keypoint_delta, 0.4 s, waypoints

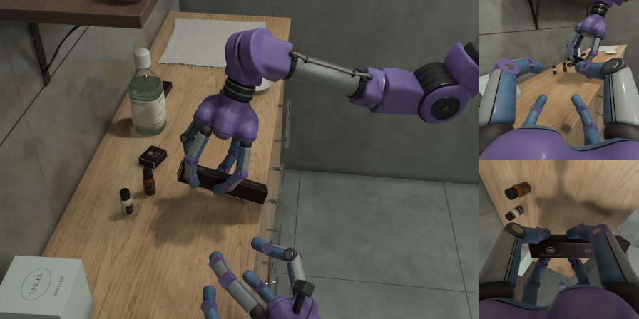R -71 772 896, -35 90 -27, 75 9 -66, 53, tips 0 -37 178, 35 -1 178, -1 35 178, -35 1 178. L -10 743 629, -54 -5 84, 70 -58 42, 90, tips 0 55 179, 55 0 179, 0 -54 179, -54 0 179. Camera 873, 0 63 78, 100 0 0

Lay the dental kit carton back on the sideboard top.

R506508543547518492552521582t500504499i493506497m506494498r506494498 L500500500503497502497503499t500500500i500500500m500500500r499500500
